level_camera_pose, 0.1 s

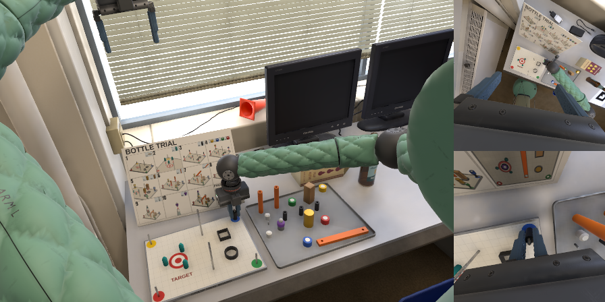R -50 810 841, 0 100 1, 94 0 33, 15. L -253 171 804, 0 100 0, 89 0 46, 110. Base. Camera 1585, -5 54 84, 100 10 0
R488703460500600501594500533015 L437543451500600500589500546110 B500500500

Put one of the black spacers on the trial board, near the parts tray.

R488703460500600501594500533029
